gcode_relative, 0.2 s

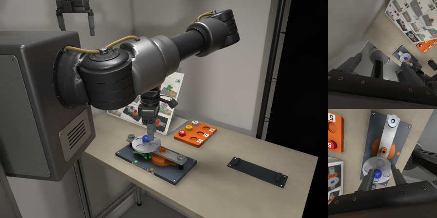R 387 -264 126, 0 0 -100, -100 -4 0, 48. L 539 52 470, 0 0 -100, 0 -100 0, 110. Base. Camera -363 -446 586, 89 16 -42, 17 -99 -2

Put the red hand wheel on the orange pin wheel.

T1 G91 G1 X-27.2 Y-37.2 Z-4.8 A0.0 B-0.1 C-0.2 S47.5
